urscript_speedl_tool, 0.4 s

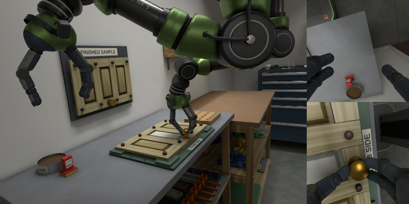R 100 268 763, 19 97 -15, 77 -24 -59, 21, tips 0 -19 144, 12 18 146, -12 20 146. L -191 48 413, 0 100 0, -81 0 -58, 74, tips 0 46 146, 12 -45 147, -12 -45 146. Base. Camera 320, -2 19 98, 100 9 0

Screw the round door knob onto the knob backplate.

speedl(in_tool([0.005, 0.002, -0.002, 0.01, -0.53, 2.13]), a=5) # right
rq_move(244) # right
set_thumb([0.000, 0.009, -0.006]) # right
set_index([0.000, -0.004, -0.003]) # right
set_middle([0.000, -0.006, -0.004]) # right
speedl(in_tool([0.000, 0.000, 0.000, 0.00, 0.00, 0.00]), a=5) # left
rq_move(105) # left
set_thumb([0.000, 0.000, 0.000]) # left
set_index([0.000, 0.000, 0.000]) # left
set_middle([0.000, 0.000, 0.000]) # left
set_base([0.000, 0.000, 0.000])
